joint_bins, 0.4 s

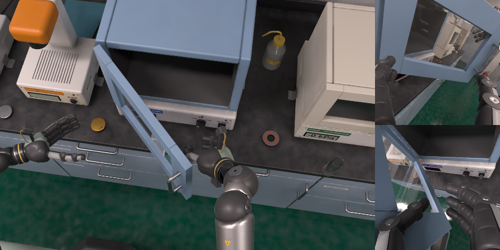R joints 42 117 -16 115 -53 44 -153, 451 -410 378, 54 46 -70, 36 -88 -31, 26, tips 0 -22 145, 23 21 146, 0 21 147, -23 21 146. L joints 85 59 -99 140 6 -18 -172, 462 -39 280, 45 -89 -7, -83 -45 32, 126, tips 0 76 145, 23 -74 147, 0 -74 147, -23 -74 147. Torso joints 693. Camera 93 -435 1378, 39 6 -92, 15 -99 0

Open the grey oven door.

135 147 159 169 116 144 158 52 128 128 128 128 128 128 128 128 128 128 128 128 128 128 128 128 128 128 128 255 128 128 128 128 128 128 128 128 128 128 128 128 128
